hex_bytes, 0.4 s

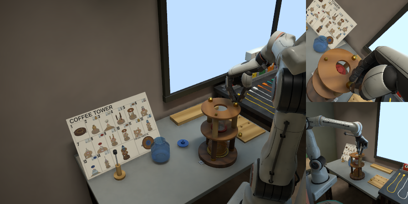R 328 612 1002, 0 100 -1, -75 1 66, 0, tips 22 56 177, 34 78 178, 9 76 178, -14 57 94, -30 56 84. Base. Camera 935, -4 52 85, 100 7 0

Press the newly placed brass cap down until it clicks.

7FF80082B800800800FFF8098887D37ED7C57ED8007C47DF8017FE7CE80680C7D1800800800
